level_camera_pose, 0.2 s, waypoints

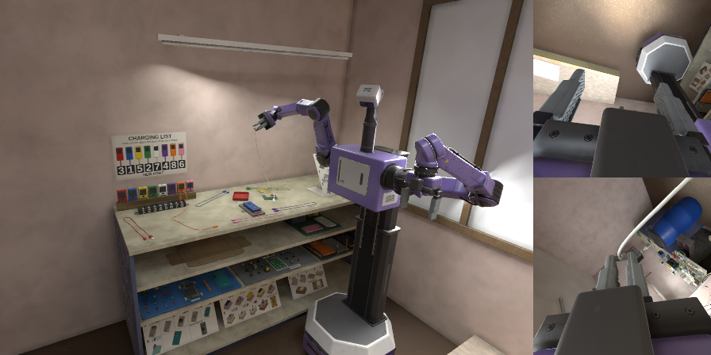R -42 258 1712, -54 30 -79, 55 83 -6, 15. L 517 403 974, 0 100 0, -52 0 85, 94. Base. Camera 753, 1 30 95, 100 -4 0
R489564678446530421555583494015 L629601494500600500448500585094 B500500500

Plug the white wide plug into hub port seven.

R489565678446530421555583494000 B510500500
